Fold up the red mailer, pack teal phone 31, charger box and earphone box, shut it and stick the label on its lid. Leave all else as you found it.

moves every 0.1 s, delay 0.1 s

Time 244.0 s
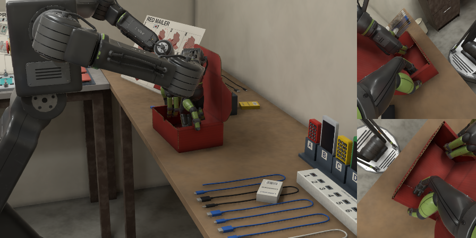C520 R513655638523574437475568569039t515511624i522565623m506564621r490542558l478541552e502595579 L493658685499600501466499594003t515463623i521445623m505445621r490457556l478458551e430573737

R499499501t503541490
R498499501t502531494i500502501m500503501r500499501l501499501
R497500503t500511499i501510502m500510503r500498504l500499502
R496500503t499497501i501515503m500515504r500498506l500499504
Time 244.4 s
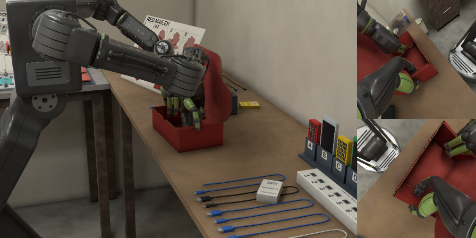C520 R513654637523574437475567570032t516518624i522565623m506565622r490542558l478541553e503594578 L493658685499600501466499594003t515463623i521444623m505445621r490457556l478458551e430573737

R497499502502499501500t499496501i501513502m500514503r500499504l500499503
R498497500t499498500m500510501
R499496497501500500500t499502500m500506501r500500502l500500502
R500496496
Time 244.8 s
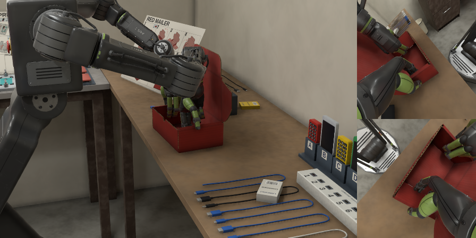C520 R513654638523575439473566570053t515511625i524579626m506580625r490540563l478540556e503594577 L493658685499600500466500594003t515463623i521444623m505445621r490457556l478458551e430573737

R500496496501500500500r500500502
R500496497t500502500r500500502l501500501
R500497496m500498500l501500501
R500498497
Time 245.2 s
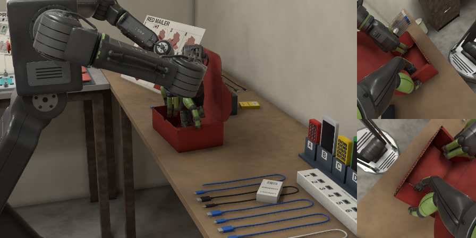C520 R513652637523576440473565571053t515514625i524579626m506584626r490540566l478540558e503594575 L493658685499600500466499594003t515463623i521444623m505445621r490457556l478458551e430573737

Rm500496500l500499501
Rm500496499
Rm500496499
Rm500496499
Lt502466482i499514493m500516491
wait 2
R500499497m500498500
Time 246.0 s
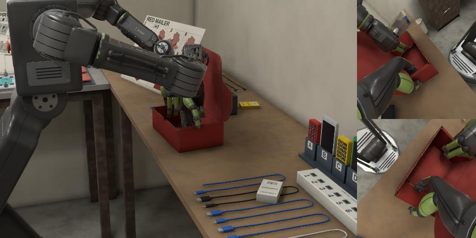C520 R513652636523576439473565571050t515514625i524579626m506580625r490540566l478539559e504594575 L493658685499600500466500594003t515463623i521444623m505445621r490457556l478458551e430573737

hold
R501500497
hold
R500500498
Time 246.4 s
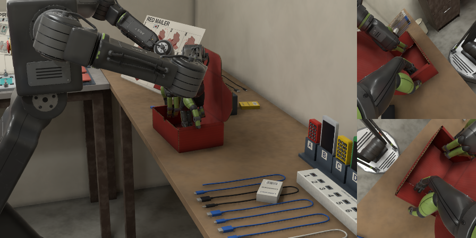C520 R513652636523576439473565571050t515514625i524579626m506579625r490540566l478539559e504594574 L493658685499600500466500594003t515463623i521444623m505445621r490457556l478458551e430573737

hold
R499500500t500499500
R499500501
R499500503499500500500
R499501503
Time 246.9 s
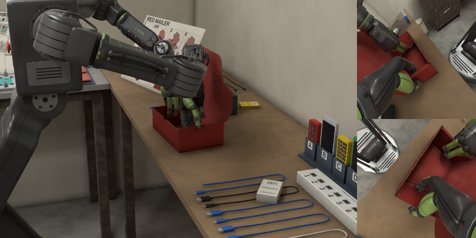C520 R513652636523576439473565571050t515514625i524579626m506578625r490540566l478539559e503594575 L493658685499600500466500594003t515463623i521444623m505445621r490457556l478458551e430573737

R498501503498500499500m500501501
R498502503497500499500t500501500
R498502504497500499500m500502501
R498502504498500499500m500502500
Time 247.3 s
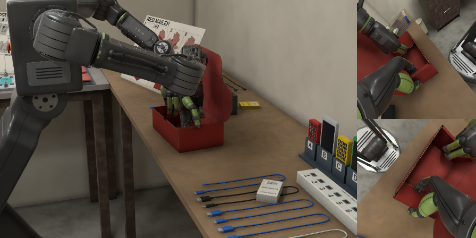C520 R512653638524573436474568569053t515511625i524579626m506578626r490540566l478539559e503594578 L493658685499600500466499594003t515463623i521444623m505445621r490457556l478458551e430573737

R497501503498499499500t500505500
R498500502t500508499i500497499m500496499r500500499
R499499502500500500500t501520498i499491499m500490498r500500497l501501498
Rt502534494i499486498m500484496
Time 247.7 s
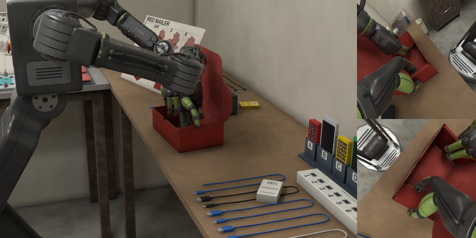C520 R512653638525571435475570567054t515508625i524578625m506578625r490540566l478539559e502594581 L493658685499600500466499594003t515463623i521444623m505445621r490457556l478458551e430573737

R498499501t503538491i499486497m500485495r500500497l501501497
Rt501528495i500495499m500495499r500500497
Rt501516498i500504501m500505502r500500497l500500498
Rt500509499i501508502m500509503r500500497l500500498
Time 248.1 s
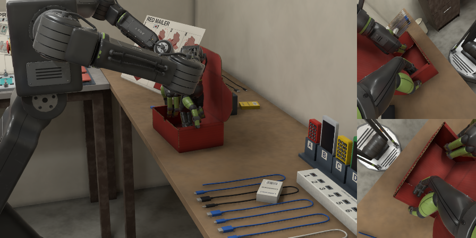C520 R513653637525571434475570567034t515516624i523565623m506564622r490540562l479540556e502594580 L493658685499600501466499594003t515463623i521444623m505445621r490457556l478458551e430573737

R496502505t500505499i501509501m500509502r500500497l500500498
R496502505t500504500i501506501m500507502l500501498
R496502505500500500500t500505500i500505501r500501498l500501498 Lt501466482i499513494
R496501505t500506500m500503501r500502500l500501500
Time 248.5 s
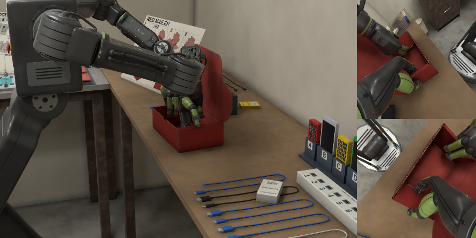C520 R512653638525572435475570567049t515509624i524574625m506573624r490540559l479540554e502594581 L493658685499600500466499594003t515463623i521444623m505445621r490457556l478458551e430573737

R497501505t500507500i500502500r500501501l500499501
R497501505499499500500t500510500r500500503l501499502
Rt501516499i500497499m500498499
Rt501528497i499492499m500493498r499500500
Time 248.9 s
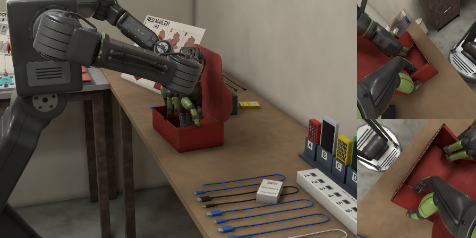C520 R512654640525571434475571566058t515503624i524577625m506575625r490541560l479540554e501594583 L493658685499600500466499594003t515463623i522444623m505445621r490457556l478458551e430573737

R497500503t502543492i499485497m500487496l500500499
R497500504t503548489i499485497m499486496r500501497l500501498
R496501505501500500500t502538493i499494499m500494499
Rt501526496i500504501m500504502r500501497l500501498
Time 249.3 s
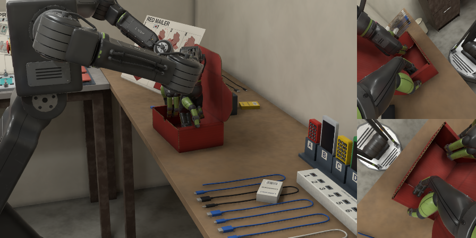C520 R512654639525570433475571566035t515511624i522562622m506561621r490542559l479541553e501594583 L493658685499600501466499594003t515463623i522444623m505445621r490457556l478458551e430573737

Rt501517498i501510502m500509503l500501498
Rt501513499i501510502m500509503r500501498
R496502505t500511499i501508501m500507501
Rt500509500i500506501m500506501
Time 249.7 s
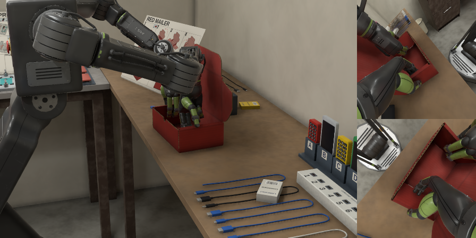C520 R512654640525570433476571566049t515507624i523571625m506570624r490543556l478542551e501594583 L493658685499600501466499594003t515463623i522444623m505445621r490457556l478458551e430573737

R497502503498499499500t500509500m500505501r500500501l500499501
R497503502494499498500t500509500i500503500r500499503l501499502
R498503502492500497500t500513500i501500500m500501501l501499503
R498503501491500497500t501521499i500496499m500497499
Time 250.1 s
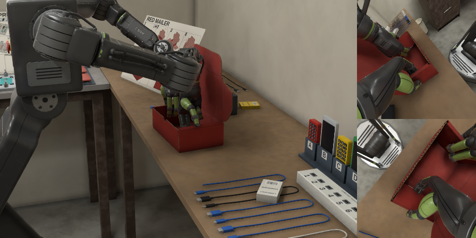C520 R512655640527566430477575561057t515504624i523577625m506575625r490542558l479541552e500594586 L493658685499600500466499594003t515463623i522444623m505445621r490457556l478458551e430573737

R498503501491500497500t502531497i499491499m500492498
R498503501492500497500t502539493i499488498m500488496r500500499l500500499
R498504502492499497500t502535494i499493499m500492498r499501498l500501498
R497505502492499497500t501527496i500500499m500499500r499501497
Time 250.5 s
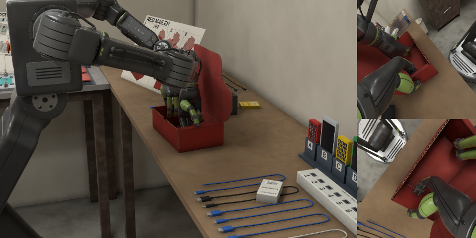C520 R512655638529554421481584551042t515509624i523566624m506565622r490542559l479541553e498593592 L493658685500600501466499594003t515463623i522444623m505445621r490457556l478458551e430573737

R496506503492499497500t500518498i500506501m500506502l500501498
R497506503492500497500t500513499i501508501m500508502
R497505503495500498500t500510500i501507502m500508502
Rt500509500i501505501
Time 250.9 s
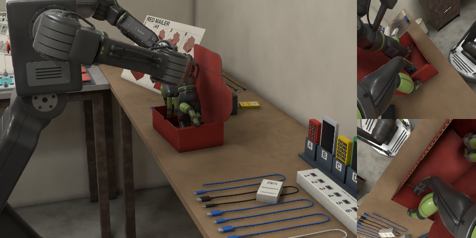C520 R512656638531543415485590540049t515507624i523572624m506570623r489543556l478542551e494594599 L493658685499600500466499594003t515463623i522444623m505445621r490457556l478458551e430573737

R497502501500499500500t500509500i500504501m500504501r500500501l501499501
Ri500502500r500499502l501499502
Rt500514500i500499500m500500501
Rt501521498i500495499m500497499
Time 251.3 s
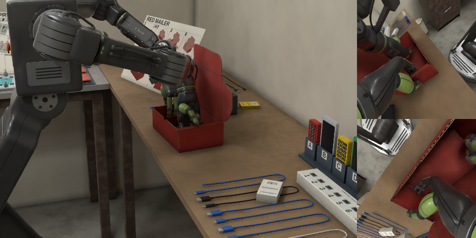C520 R512656639532542415485591539056t515505624i523577625m506575624r490542558l479541552e493594600 L493658685499600500466499594003t515463623i522444623m505445621r490457556l478458551e430573737

Rt502530497i499491499m500492498
Rt502532496i499492499m500492498
R498503501t501524498i500498500m500498500
Rt501516499i500504500m500504501r500500501l500500501
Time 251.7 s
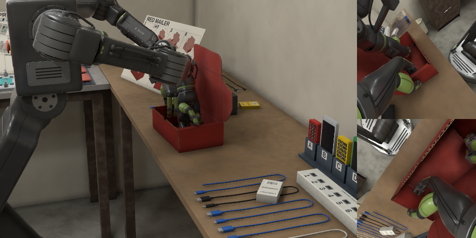C520 R512656638532541415486591539044t515508625i523568624m506567623r490542558l479541553e493594600 L493658685500600500466499594003t515463623i522444623m505445621r490457556l478458551e430573737

R498505501t500510500i501508501m500507502r500499502l500499502
R500505497t501512499i500501500m500500501r500499503l500499503
R500505496t501515499i500497500m500497500
R501506495t501517498m500496499l501500501
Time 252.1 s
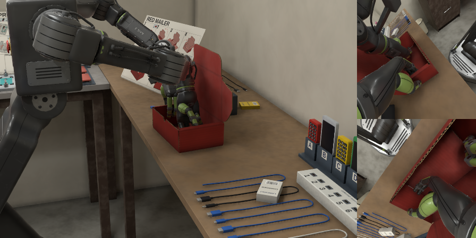C520 R512657640533541415486591539047t515509625i523573625m506571625r490541561l478540555e492594601 L493658685500600500466500594003t515463623i522444623m505445621r490457556l478458551e430573737

R502507494t501519498i500497500m500497499
R502507493t501520498i500498500m500497500
R502508492t501522498i500498500m500498500
Rt501524498m500498500
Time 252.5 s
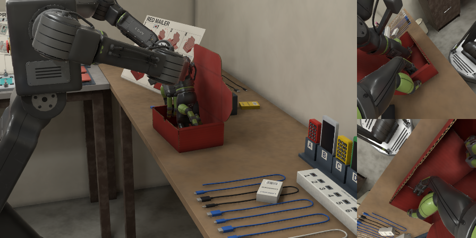C520 R512657640533541415486591538045t515508624i523568625m506567624r490541562l479540556e492594601 L493658685500600500466500594003t515463623i522444623m505445621r490457556l478458551e430573737

Rt502525497i500498499
R502506493t502527497m500498499r500500499l500500499
Rt502528496i500498499
Rt502529496i500498500m500498499
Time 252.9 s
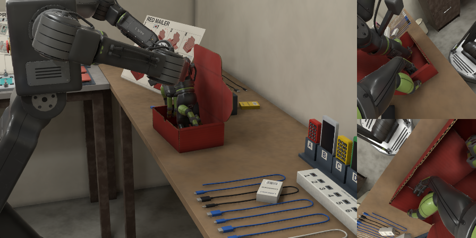C520 R512658639533540415486591538043t514507624i523566624m506565623r490541561l479540556e492595601 L493658685500600500466500594003t515463623i522444623m505445621r490457556l478458551e431573737

Rt502530496
R502506494t502531496i500497500m500498500
R501503496t503532495r500501499
R500500498m500498499l500501499e503497499
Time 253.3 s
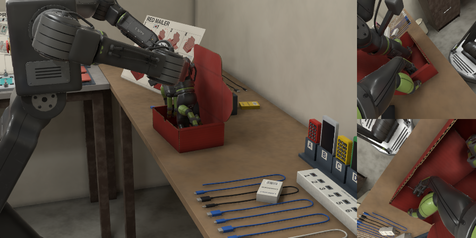C520 R512658639533540415486592538040t514509624i523565624m506563623r490541561l478540555e492595601 L493658684500600500466500594003t515463623i522444623m505445621r490457556l478458551e431573737

R499499499t502525496i500502500m500503500r500501500l501500500
R499500499t501510499i500511501m500512502r500499503l500500502
R499500498t500497500i501518502m500519503r500499505l500500502
R500499498501500501500t500494500i501517501m500517502r500500503l500500502
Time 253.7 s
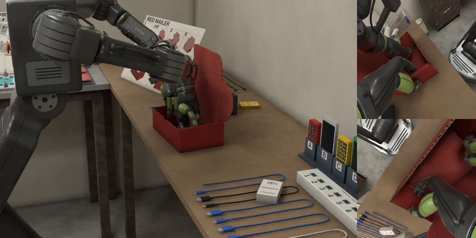C520 R512656639532541415486591539040t515515624i523570624m506570624r490541562l478540556e493593601 L493658684500600500466500594003t515463623i522444623m505445621r490457556l478458551e430573737

R500498497t500494500i500511500r500500502l500500502
R500496497500500500500i500506500r500500502
R500496497t500494500i500501500m500505501
R501495497t500493500i500499500m501505501r500499501l501500501
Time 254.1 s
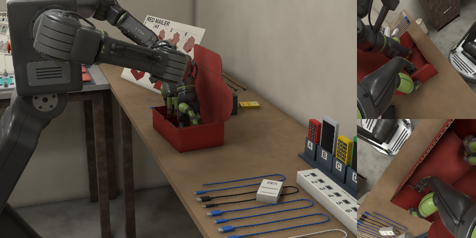C520 R512656639532542415485591539053t515514624i524585625m506580625r490541565l478540558e494593600 L493658684500600500466500594003t515463623i522444623m505445621r490457556l478458551e430573737

R501495497t500492500m501505501
R501495496499500500500t500490500m501505500
R501495496m500504500l500499501
R501495495t499488500
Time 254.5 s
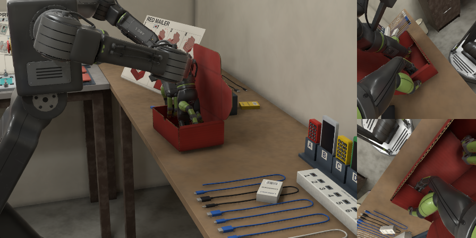C520 R512654639532541415485591539054t516515624i524584625m507583625r490540566l479540559e494592600 L493658684500600500466500594003t515462623i522444623m505445621r490457556l478458551e430573737

R502497493505500502500
R503498491512500505500t498487500
R505498488516500506500t498486500m500500501
R505499486517500506500i500499500m500497500
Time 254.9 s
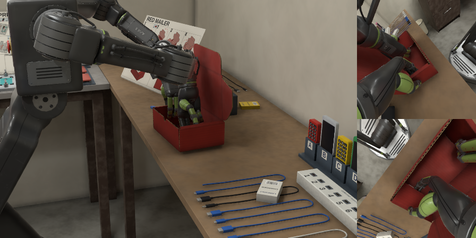C520 R512654638531553421481585549055t516515624i524584625m507587625r490540566l478539560e497592594 L494658684500600500467500594003t515462623i522443623m505444622r490457556l478458551e431573737

R505501486516500507500t499484500m500496500 Lm500518489
R505502486516501507500t499483500i500497500m500495499
R506506484516501507500t499483500m500495500 Lt506465479i498517492m500515493
R507509481516501507500t500492501i500498501m500498500
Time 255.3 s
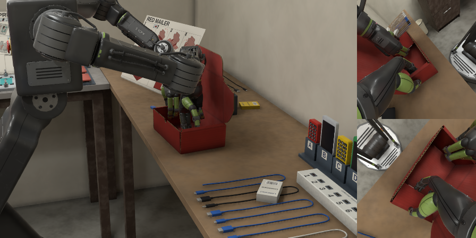C520 R512653638525573437474568568055t515513624i523582625m507584625r490540566l478539560e502593580 L494657683500600500467500594003t515460622i522441624m506443622r490456556l478458551e431573737

R508512480514501506500t501512499i500493500m500494499r500501498l501500499
R509516479511501505500t503527496i499488499m499488498r500500497l501500497e501509465
R508519480509500505500t504540489i499480496m499481495r500500497
R508522481507501505500t505543487i498477495m499479494r500500497l501500497
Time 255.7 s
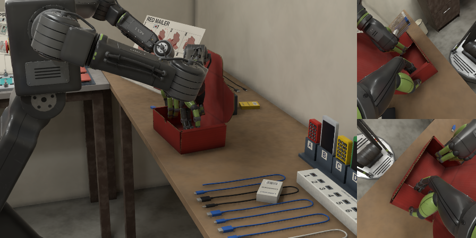C520 R513651637521585451470553579052t514516623i523582626m506583625r490540564l479539558e504595569 L493657683501600500467500595003t516459622i521441624m505442623r490456556l478458551e431573737

R502501499499500500500r500500497 L502500499500500500500
R502502500497500499500r500500497l501501498
R502502500r500500497l500500498
Rt505539484i499476495m499477494l500500498
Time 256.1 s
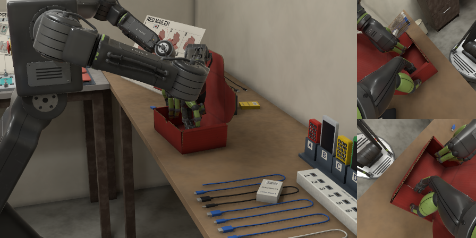C520 R514652637521584450470554579011t517541618i522566623m506568622r490540560l479540555e504594569 L495657683501600500468500595003t516460622i521441624m505443623r490457556l478458551e431574737

Rt501508497i500491498r500501497l500500498
Rt497465512i502514504m501514506r500500505l500500504
hold
hold
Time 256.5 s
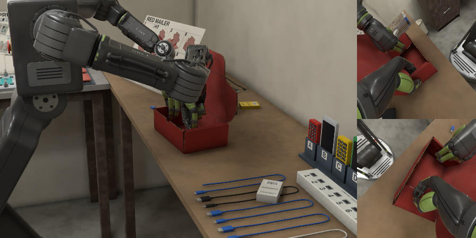C520 R513652637520585452470552580011t517540620i523566624m506566623r490540561l479539555e504595568 L494657683501600500468500595003t516460622i521441624m505443623r490457556l478458551e431574737

Rt498482503r500500502l500500502
Rt498484502r500500502l500500502
Rt498483501
Rt498484501
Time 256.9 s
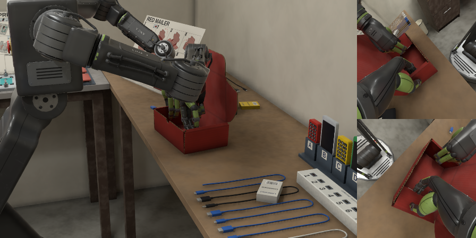C520 R513651638520585452470552580034t516526623i524575626m506574625r490540565l479539558e504595569 L494657683501600500468501595003t516460622i521441624m505443623r490457556l478458551e431574737

Rt498485501 L499501501
Rt498486501 L499503501
Rt499486501 L499504501
Rt499488501
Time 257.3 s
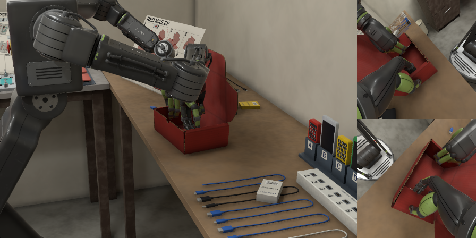C520 R513651638520585452470552580042t515517624i524575626m506575625r490540566l479539559e504595569 L494658683501600500468501595003t516460622i521441624m505443623r490457556l478458551e431574737

L499504501
Rt499492501
Rt499494501
R502502495499500500500t500486499i500508499m500511500
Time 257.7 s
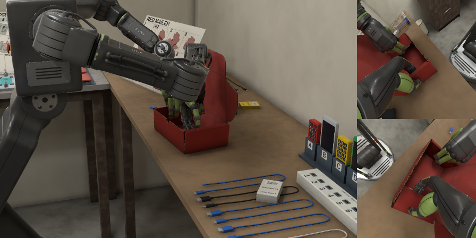C520 R513651638520585452470552580046t515514625i524575626m506574625r490540566l479539559e504595569 L494658683501600500468501595003t516460622i521441624m505443623r490457556l478458551e431574737

R504500494497499499500t500485499i500508500m500513501
R505498494494499498500m499513500
R504495497494499498500m499506500 Lt504466479i500518493m500514493
R503494498493499498500t501516500i499490499m500490499r500501499l500500499
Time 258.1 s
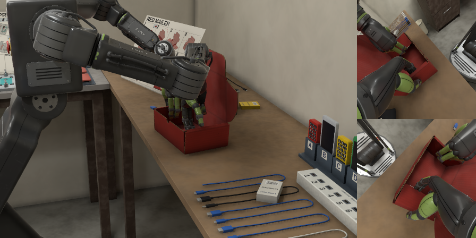C520 R514650637522582447470557576071t515500624i524585626m506587625r490540566l479539559e505594570 L494658682501600500468501595003t517460622i521441624m505443622r490457556l478458551e431574737

R502494497493499498500t502535497i498480498m500480497r500500497l500500497
R503494496493499497500t503549490i497471495m500472494l501500497
R505494493492499497500t503535491i498475496m500476494r500500497
R505495492493499498500t502526495i498479497m500480496r500500497l501501498
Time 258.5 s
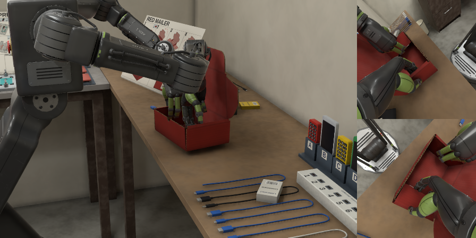C520 R515648637525577442470564571054t515515624i524584626m506584625r491540563l479539557e505591575 L495658682502600499467501594003t518459622i525440624m506442623r490457556l478458551e431574737

R504497492495500498500t501517497i498483498m500484497l501501498
Rt500507499i499487499m500488498r500500497l500500498 Lt502467480i495520491
Rt499500500i499491499m500491499l500500498
Rt499497500i499492499m500492499r499501497l500500498
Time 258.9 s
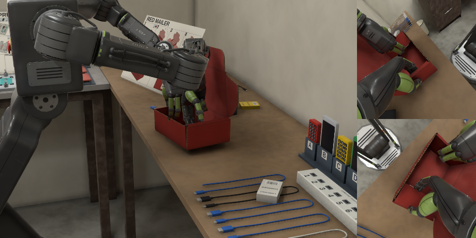C520 R515647637527574438471568567054t516516625i524585626m506585625r491540560l479540554e505590577 L495658682502600499467502594003t518459622i523440624m506442623r490457556l478458551e431574737

Rt499495500i499493499m500493499l500501498
Rt499493500i499493500m500494500
R503500494t500493500i499494500m500494500r500501501l500500501
R501503495499501500500r500501503l500499502
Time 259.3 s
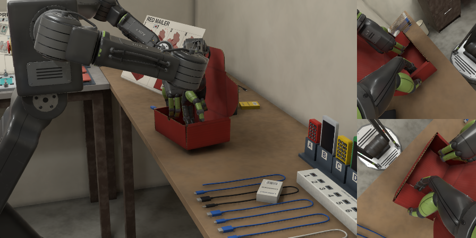C520 R515647636527573438471568567060t515511625i524586625m506587625r490541557l479541552e505590577 L495658682502600499467502595003t517459622i522440624m506442623r490457556l478458551e431574737

R499505496500501500500t500499500
R499504496501500500500i499495500m500495500r500500503l500500502
R500502496501500501500t500499500i499500500m500499500r500499505l500500502
R501501495502501501500t500498500i500502500m500501500l501498503
